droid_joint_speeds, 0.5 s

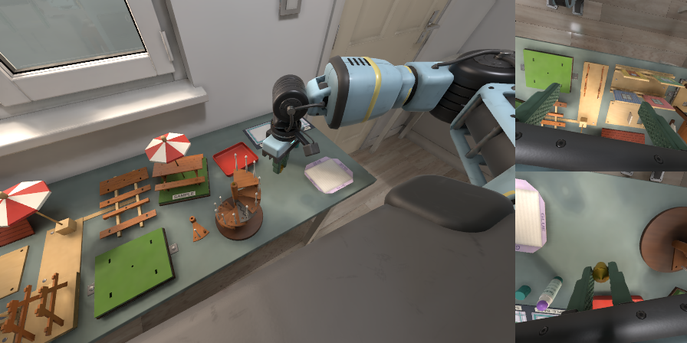R joints 122 51 -101 114 -90 82 -142, 462 -238 120, 0 0 -100, -40 92 0, 21. L joints 40 113 5 130 119 -89 38, 324 389 291, 0 0 -100, 0 100 0, 110. Torso joints 403. Base. Head -26 51. Camera 183 -33 521, 56 -27 -78, -43 -90 0

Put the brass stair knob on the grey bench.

[-0.25, -0.05, -0.16, -0.11, -0.28, -0.29, 0.03, 0.89, 0.03, 0.00, 0.00, -0.01, 0.02, -0.02, 0.00, 0.00, -0.006, 0.000, 0.000, 0.000, 0.00, 0.00]
